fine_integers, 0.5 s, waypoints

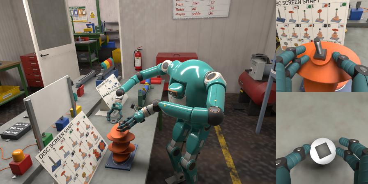R 541 -285 800, 46 38 -80, 72 -68 10, 54, tips 0 -32 145, 12 43 147, -12 35 147. L 628 117 999, 80 -35 -49, -48 -86 -16, 51, tips 0 30 147, 12 -41 147, -12 -35 149. Base. Camera 955 964 1580, -43 -82 -38, -88 47 -4
54078,-28544,79980,-25883,-11620,-9100,5433,0,-3232,14548,1152,4283,14680,-1151,3538,14706,62757,11655,99897,24991,-7712,15263,5098,0,2981,14697,1152,-4119,14686,-1152,-3534,14927,0,0,0

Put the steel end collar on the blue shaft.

53912,-28440,79677,-25861,-11554,-8983,3985,0,-2719,14459,1152,4249,14679,-1151,2226,14552,56770,12319,101345,25107,-9918,15148,6383,0,3983,14546,1152,-4191,14692,-1152,-3918,14675,-44,-15,1
